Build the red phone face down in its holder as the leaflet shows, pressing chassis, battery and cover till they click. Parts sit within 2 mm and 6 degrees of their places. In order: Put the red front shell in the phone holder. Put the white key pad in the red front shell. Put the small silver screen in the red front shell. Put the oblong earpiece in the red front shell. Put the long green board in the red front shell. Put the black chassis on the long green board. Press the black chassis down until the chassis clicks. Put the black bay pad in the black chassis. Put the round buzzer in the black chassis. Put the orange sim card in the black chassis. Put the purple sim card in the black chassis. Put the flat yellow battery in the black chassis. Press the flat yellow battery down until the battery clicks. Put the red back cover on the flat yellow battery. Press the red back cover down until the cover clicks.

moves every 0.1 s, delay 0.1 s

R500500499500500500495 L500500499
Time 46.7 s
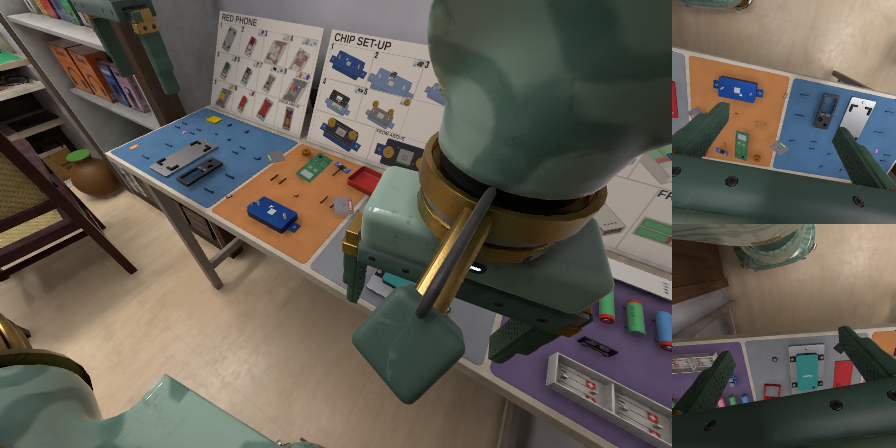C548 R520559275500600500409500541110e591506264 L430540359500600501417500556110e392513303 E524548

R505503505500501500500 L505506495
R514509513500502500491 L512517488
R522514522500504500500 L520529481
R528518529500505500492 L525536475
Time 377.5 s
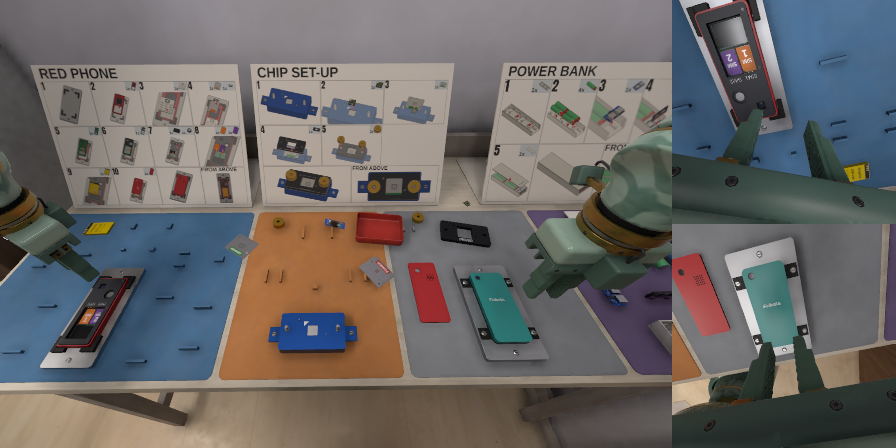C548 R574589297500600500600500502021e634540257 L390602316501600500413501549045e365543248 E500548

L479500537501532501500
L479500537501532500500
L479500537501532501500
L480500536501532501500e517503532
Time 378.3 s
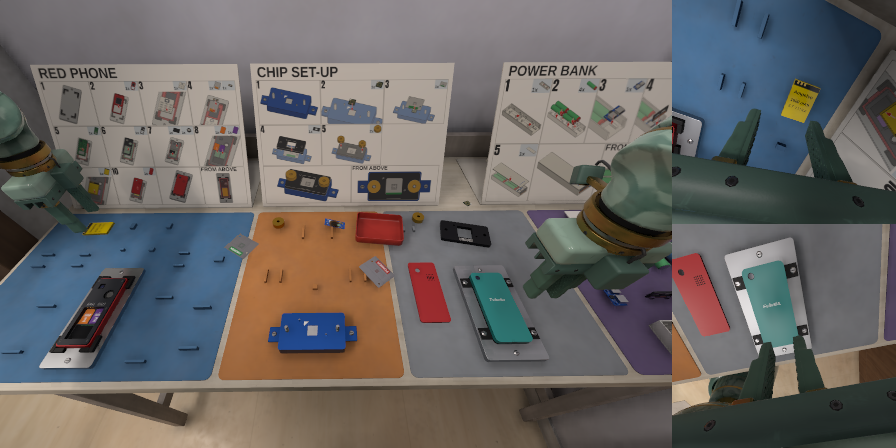C548 R574589297500600500600500502021e634540257 L373602346501600499486501599049e378547274 E500548

L496508504
L499503501
hold
L500500500500500500500
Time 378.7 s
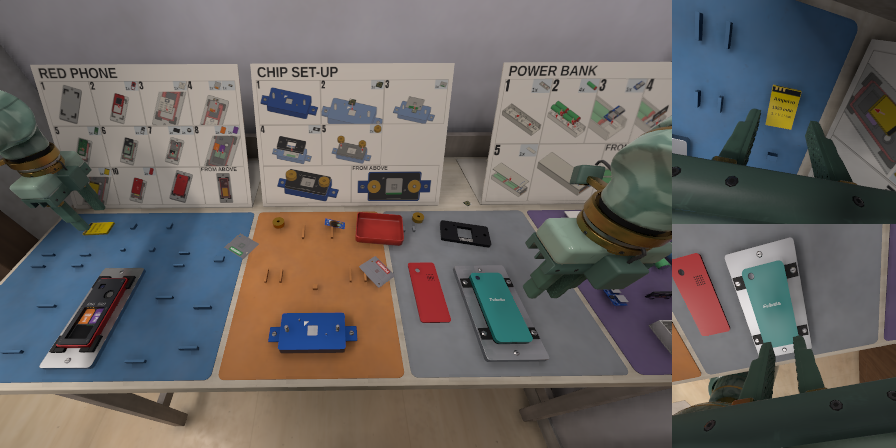C548 R574589297500600500600500502021e634540257 L371605349500600500495500600049e381548277 E500548

hold
hold
L499508498500499500492
L497516497
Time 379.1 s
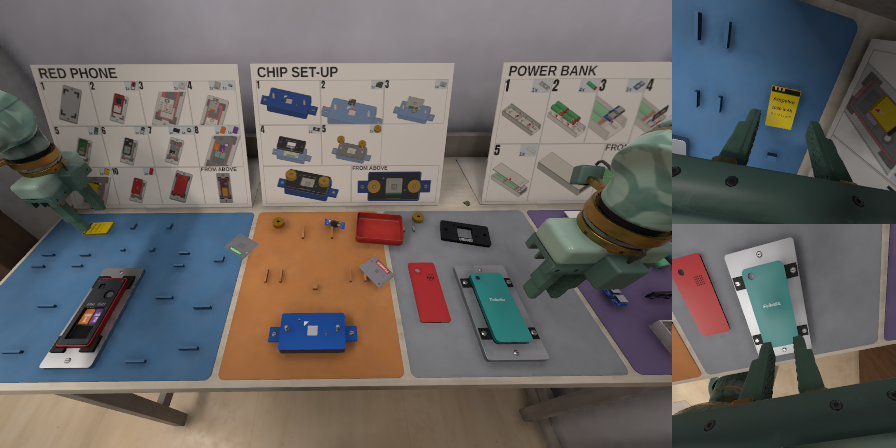C548 R574589297500600500600500502021e634540257 L371605349500600500495500600049e381549278 E500548

L497518497501499500500
L499514499
L500507499
hold
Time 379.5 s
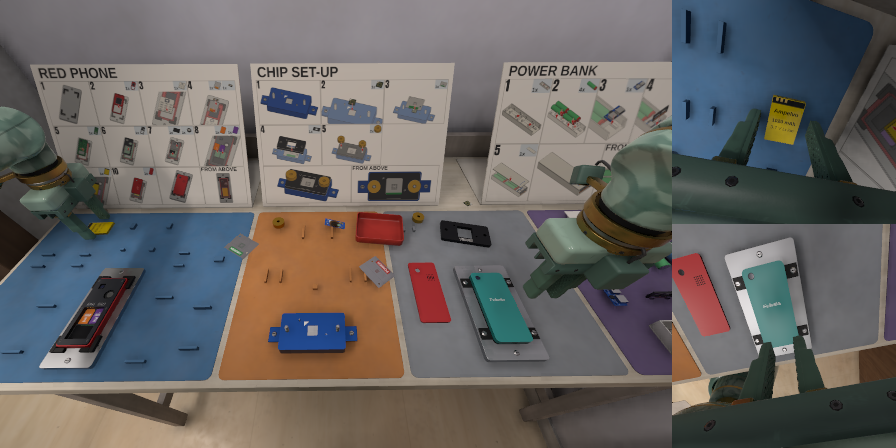C548 R574589297500600500600500502021e634540257 L371612349500600501494499600049e381551277 E500548

hold
hold
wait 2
L500500500500500500488
hold
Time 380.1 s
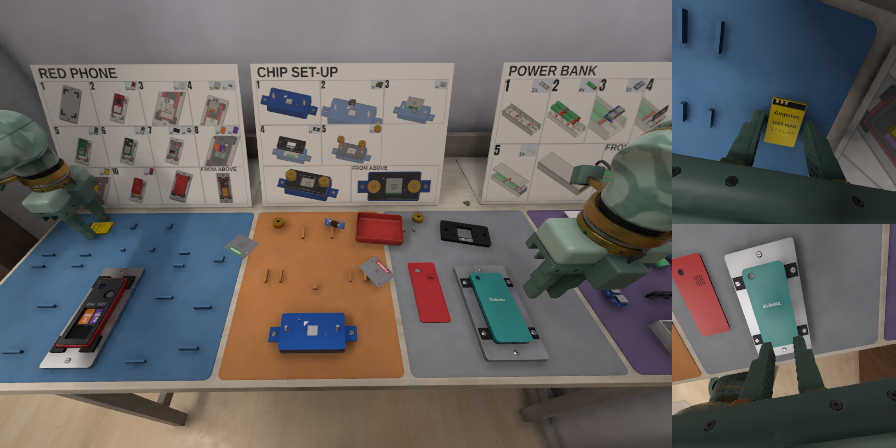C548 R574589297500600500600500502021e634540257 L370613349500600501494499600038e381552277 E500548

hold
hold
L500496499
L500489499
L500484499
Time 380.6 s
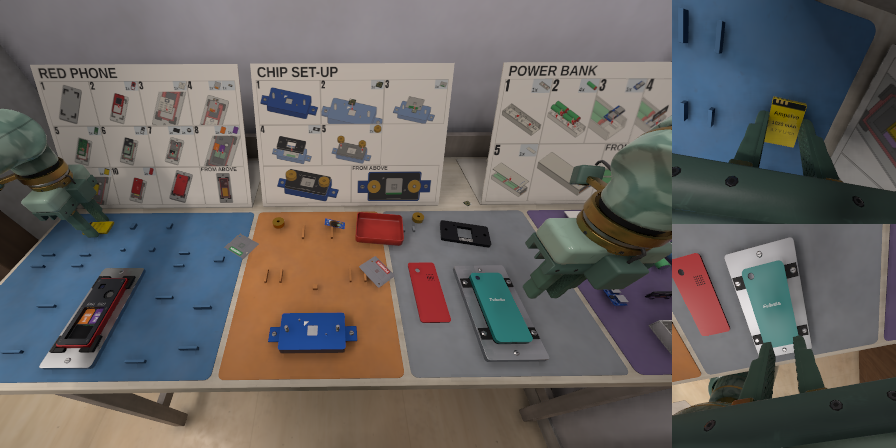C548 R574589297500600500600500502021e634540257 L371612349500600501494499600032e381552277 E500548

L500485500
L500490500
L500495500
hold
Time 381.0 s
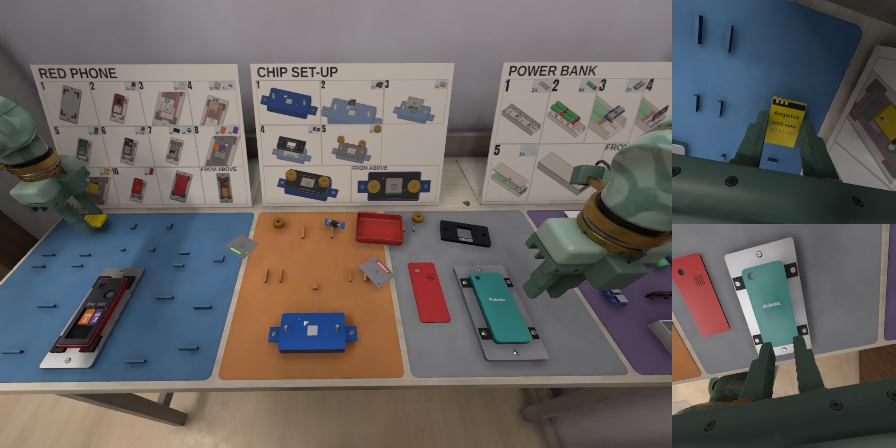C548 R574589297500600500600500502021e634540257 L370607349500600501494499600032e380549276 E500548

hold
hold
L503490494500504500500
L507482487500509500500
L512485476499519500500
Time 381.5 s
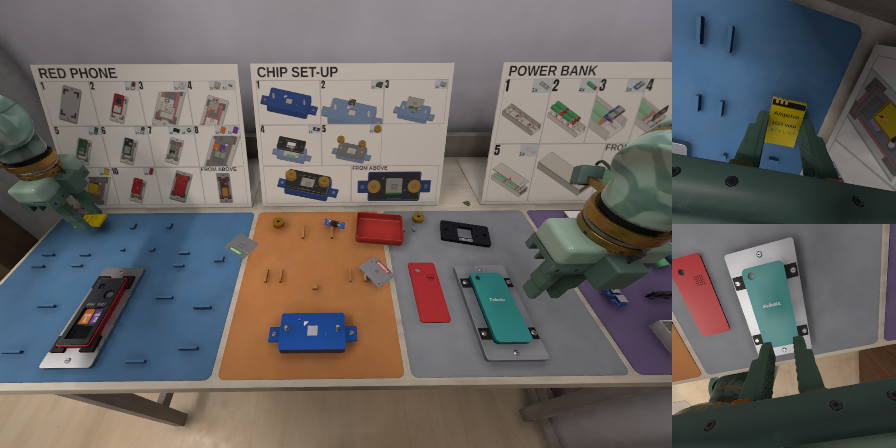C548 R574589297500600500600500502021e634540257 L371605348500600500496500600032e379549275 E500548

L517493467499529500500
L520498462499533499500
L521499460499534499500
L521500459499535499500
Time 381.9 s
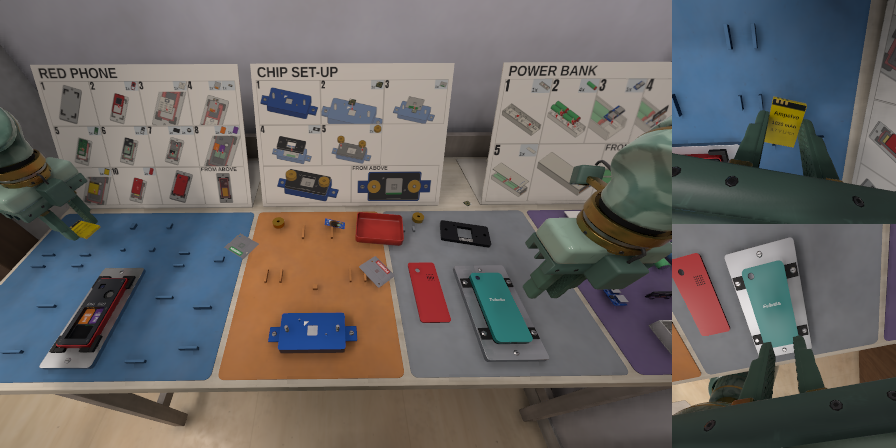C548 R574589297500600500600500502021e634540257 L377601336499600501532500595032e371547263 E500548

L521499459499535500500
L521499460499534500500
L521500460498534499500
L521500460498534499500
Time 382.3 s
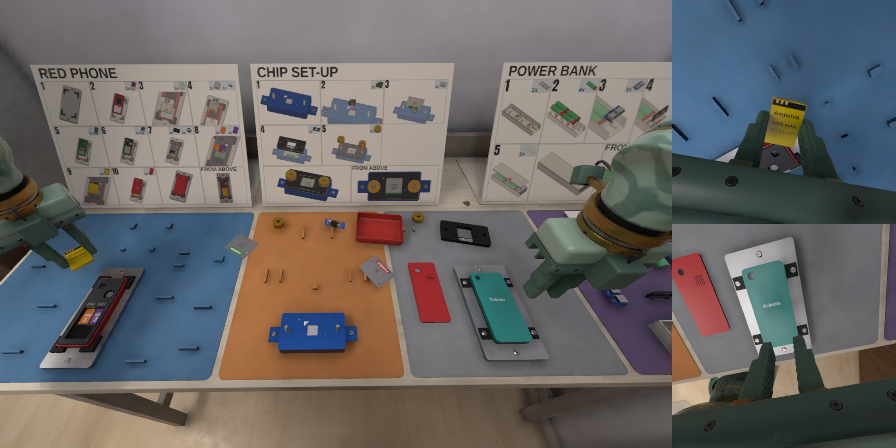C548 R574589297500600500600500502021e634540257 L386601319498600501574501568032e366545249 E500548

L521499460499534500500
L521499460500534500500
L520500464500531499500
L514504473499523499500
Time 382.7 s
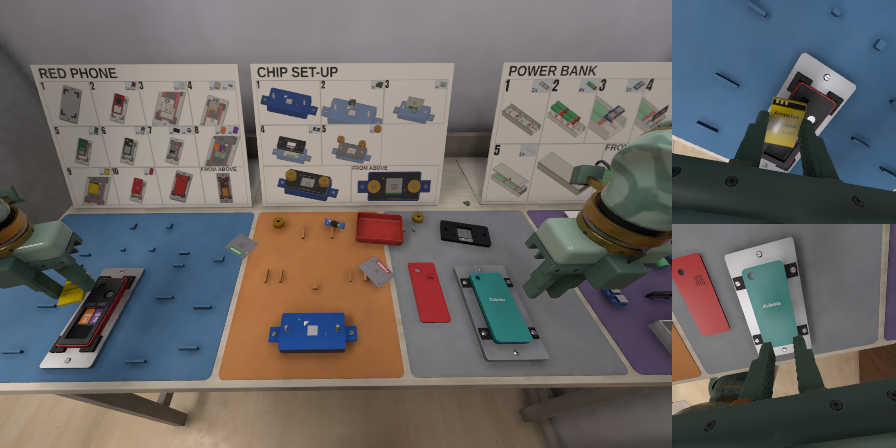C548 R574589297500600500600500502021e634540257 L395601303498600501597502525032e363541238 E500548

L508507484499514500500
L504506492499507500500
hold
hold
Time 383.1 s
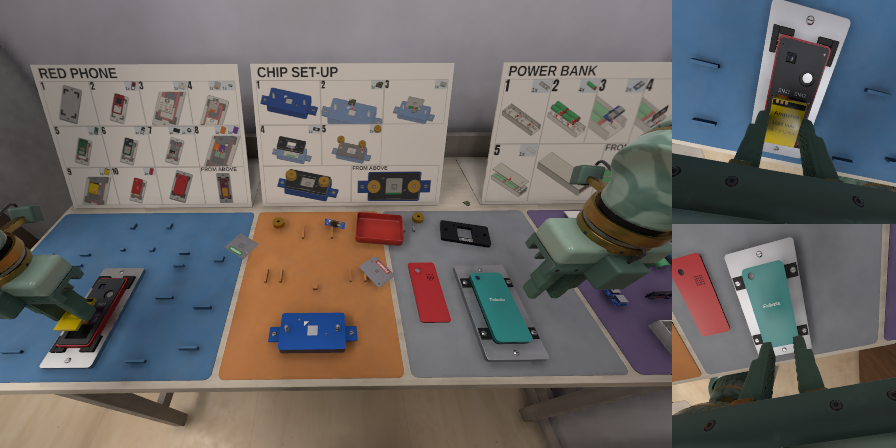C548 R574589297500600500600500502021e634540257 L399604295498600501600502501032e363540233 E500548

hold
L501505499500500499500
L501511497499500499500
L501512497
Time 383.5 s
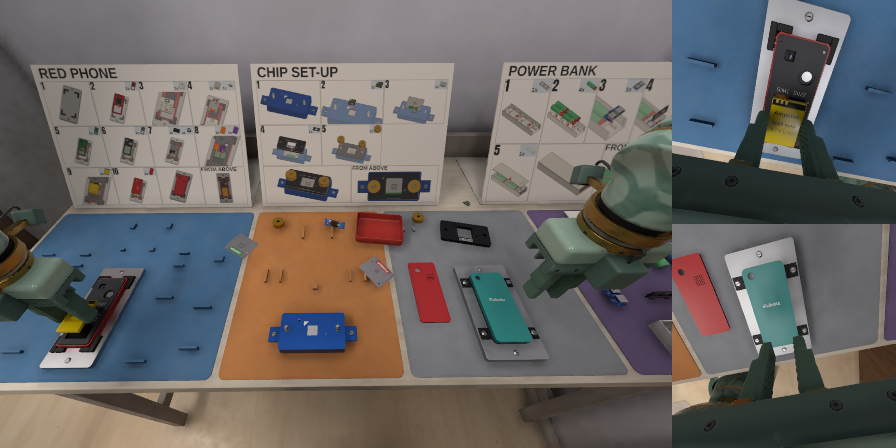C548 R574589297500600500600500502021e634540257 L399605295499600500600501501032e363540233 E500548

L500509499
hold
hold
hold
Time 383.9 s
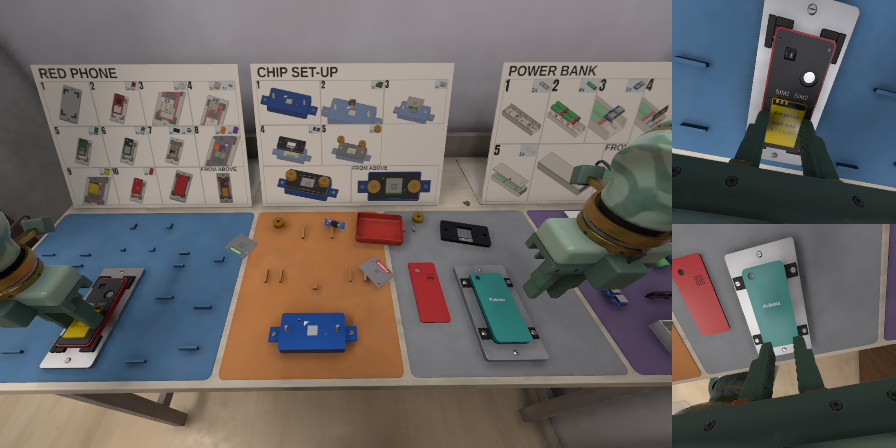C548 R574589297500600500600500502021e634540257 L399608294499600499600501501032e363540233 E500548

L500500499500500500510
L500500499500500500506
hold
hold
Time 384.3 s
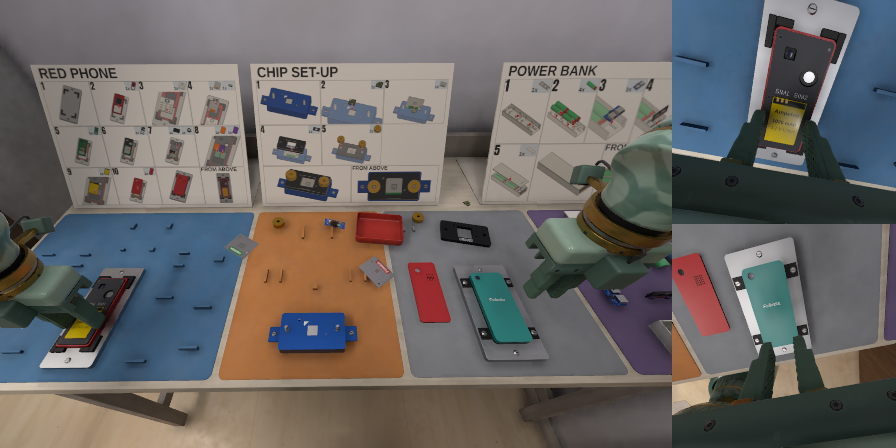C548 R574589297500600500600500502021e634540257 L399608294499600500600501501038e363540233 E500548

L500497500
L500493500
L500491500
L500490500
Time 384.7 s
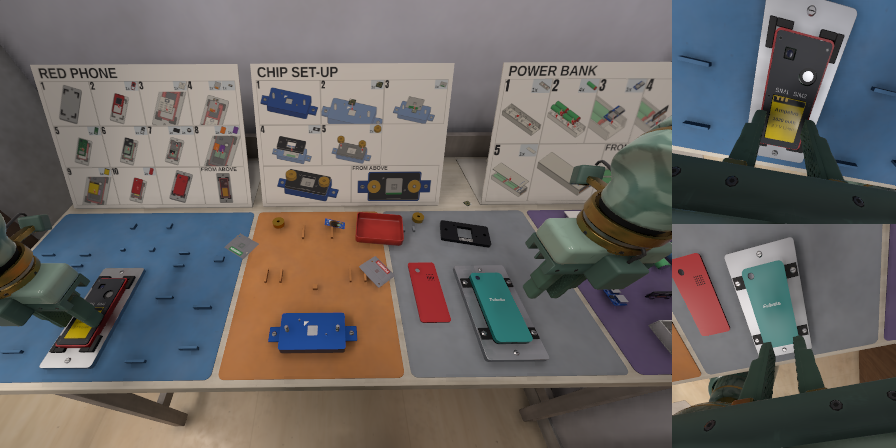C548 R574589297500600500600500502021e634540257 L399607294499600500600501501038e363540233 E500548

L500493499
hold
L500499500
hold
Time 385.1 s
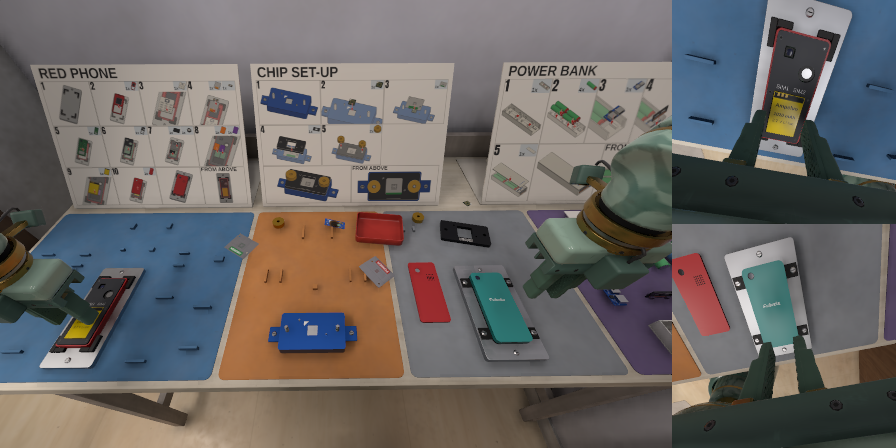C548 R574589297500600500600500502021e634540257 L399604294499600500600501501038e363540233 E500548

hold
L500503499500500500478
L500507499500500499471
L500509499
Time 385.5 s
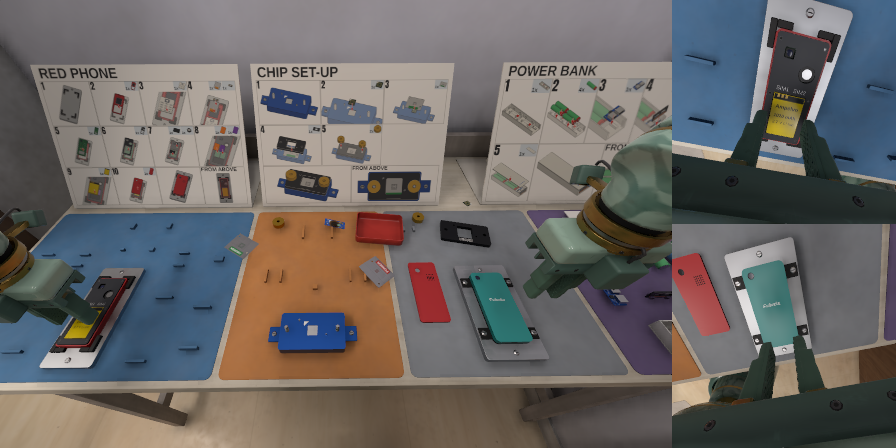C548 R574589297500600500600500502021e634540257 L399605294499600499600501501020e363540233 E500548

L500508500
L500507500
L500507500
L500508499
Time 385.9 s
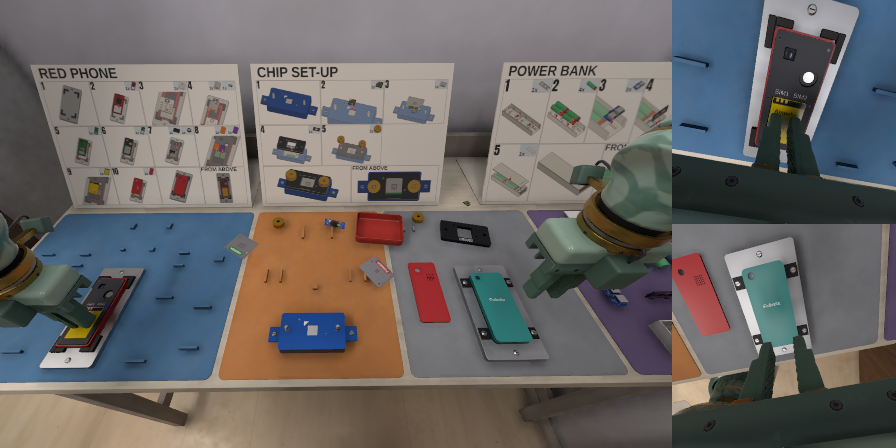C548 R574589297500600500600500502021e634540257 L399608294500600500600500501008e363540233 E500548

L500510499
L500510499
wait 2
L500509499
L500502499
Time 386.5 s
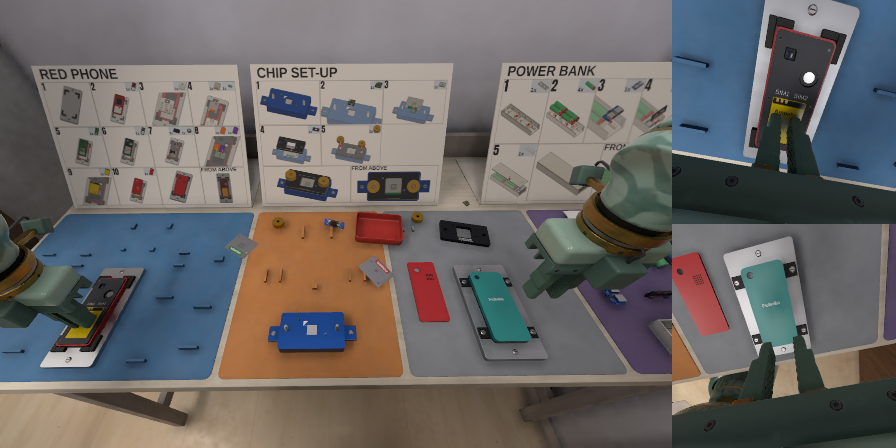C548 R574589297500600500600500502021e634540257 L399609295500600500600500501008e362540233 E500548

L500495499
L500489499
L500486499
L501491500
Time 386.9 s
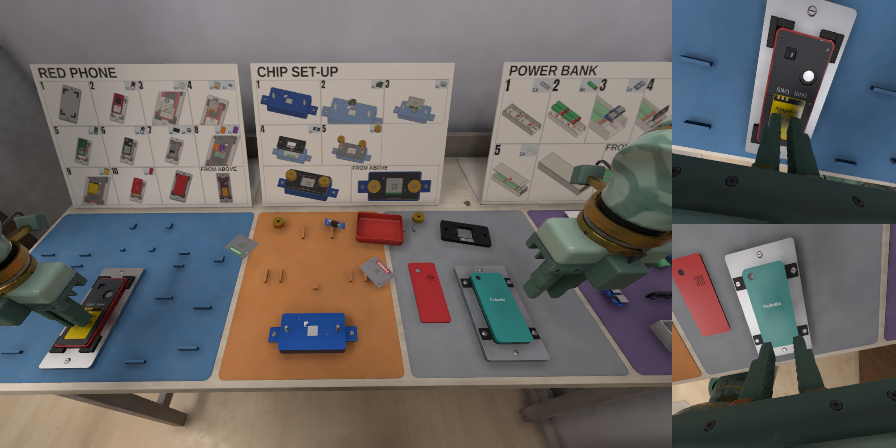C548 R574589297500600500600500502021e634540257 L399606294500600500600500501008e363540233 E500548

L500497500
L500499500
hold
R502500499 L501497500
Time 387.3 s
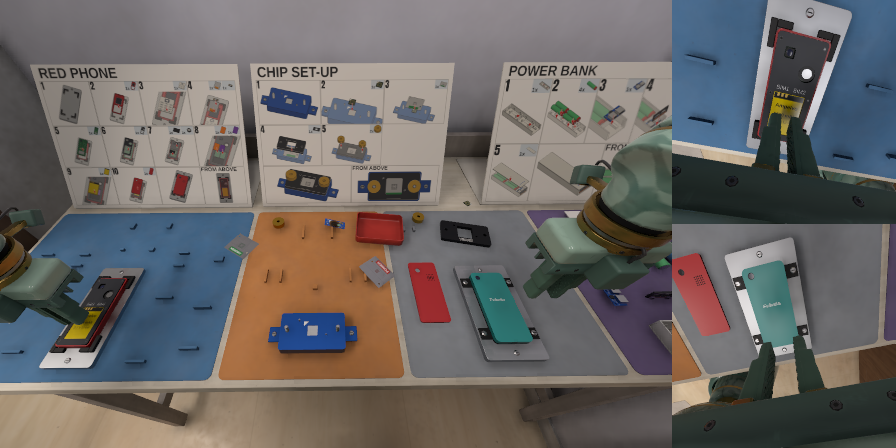C548 R574589297500600500600500502021e634540257 L399604294500600499600500501008e363539232 E500548

R514499495 L505488502
R528497490 L512478504500500500508
R539497486 L528481509
R543499485 L541490514500499500507e506512540
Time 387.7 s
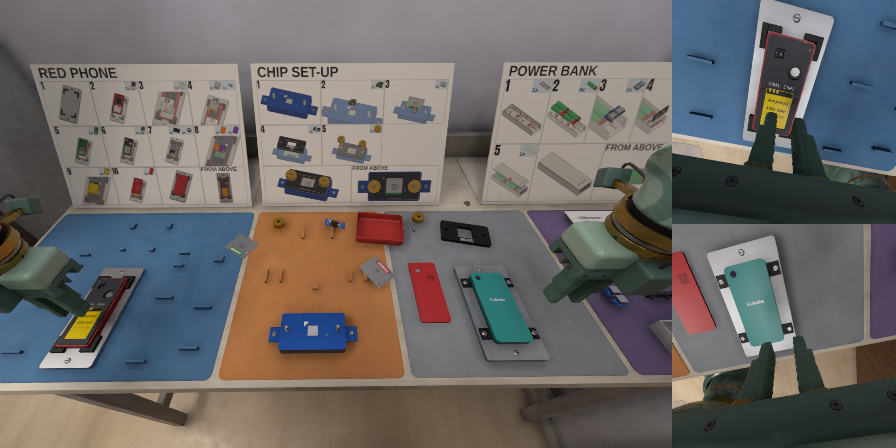C548 R582588294500600500600500502021e637539250 L403598296500600500600500501016e363540234 E500548

R537501488 L549498516
R526503492 L550499516500500500506
R514502495 L552500513
L552500512500500500507
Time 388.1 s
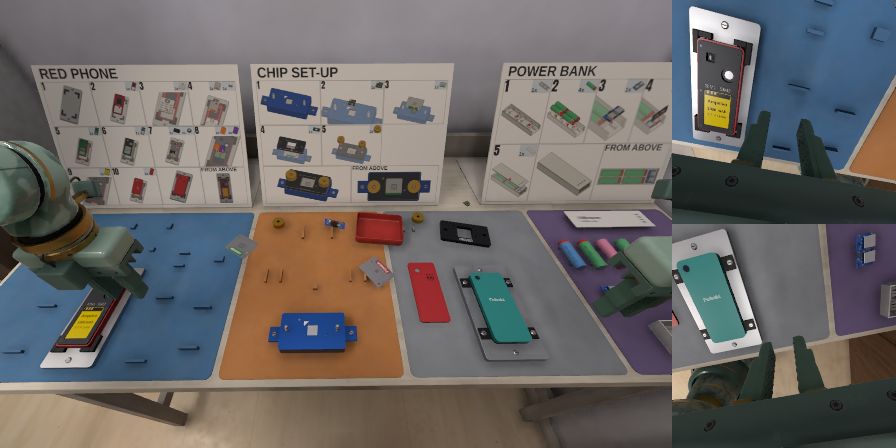C548 R596589289499600500600501502021e640539233 L423597302500600499600500501030e367545253 E500548

L552500510
L551500508501500499507
L552500508
L552500509500501499507
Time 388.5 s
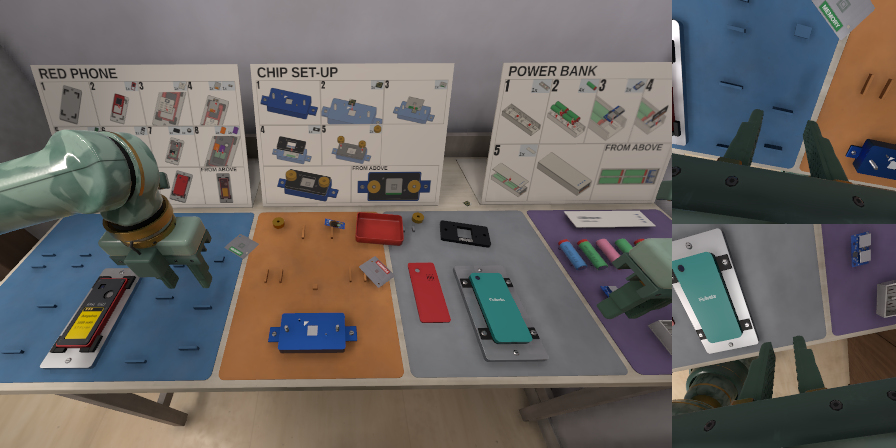C548 R596589289500600500600500502021e640539231 L445597306500600500600500501044e378549274 E500548

R500500500 L551499510500501500500
L552499511500500500507
L552500511
L551500511501500499507
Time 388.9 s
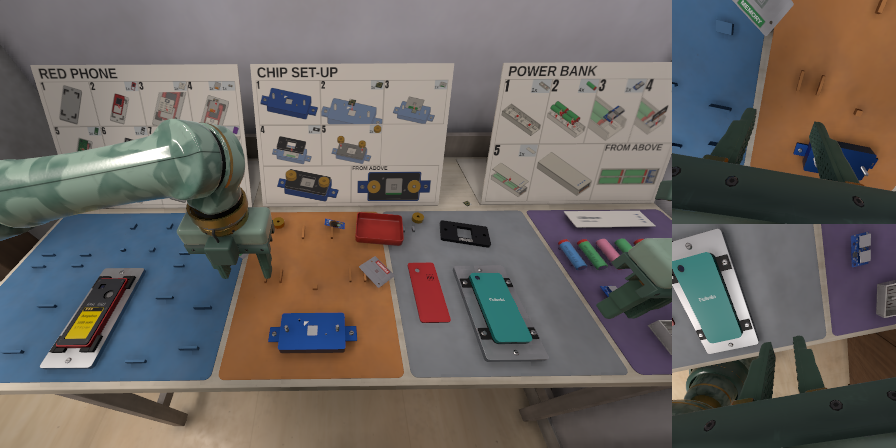C548 R596589289500600500600500502021e640539232 L468597311499600499600501501058e396549291 E500548

L551499510
L552499509
L553500506
L553500503
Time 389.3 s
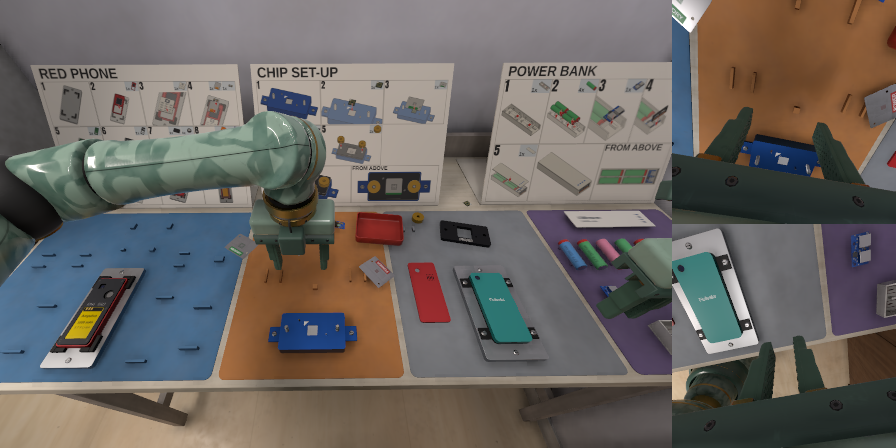C548 R596589289500600500600500502021e640539232 L490597315499600500600501501065e416548301 E500548

L553500500
L552500498500500499503
L552499496
L553499495
